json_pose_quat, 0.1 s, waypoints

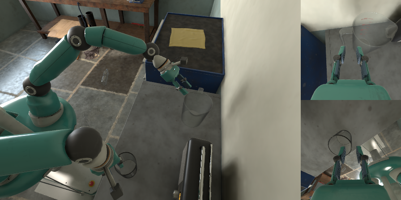R 563 -50 124, 4 4 -100, -64 -76 -6, 31. L 750 355 127, 76 -16 -63, -21 -98 0, 31. Camera 722 -133 662, -17 57 -80, 96 26 -2
{"right": {"position": [0.563, -0.050, 0.124], "rotation": [0.027, -0.939, 0.343, -0.010], "gripper": 0.031}, "left": {"position": [0.750, 0.355, 0.127], "rotation": [0.044, 0.897, -0.094, 0.429], "gripper": 0.031}}

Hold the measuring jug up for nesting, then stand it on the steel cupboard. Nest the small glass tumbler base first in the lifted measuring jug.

{"right": {"position": [0.564, -0.049, 0.091], "rotation": [0.026, -0.940, 0.341, -0.010]}, "left": {"position": [0.785, 0.378, 0.110], "rotation": [0.037, 0.892, -0.073, 0.445]}}
